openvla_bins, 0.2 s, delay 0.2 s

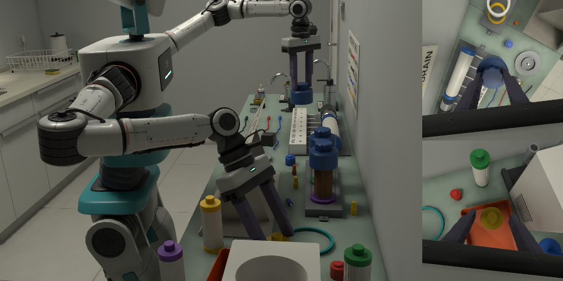R 132 201 928, 43 90 1, -62 30 -73, 76. L 316 -196 1618, 7 94 33, -91 19 -36, 47. Base. Camera 1444, -7 -94 -33

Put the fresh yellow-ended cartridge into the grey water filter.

127 119 125 128 128 128 151 128 128 128 128 128 128 68 128 128 128
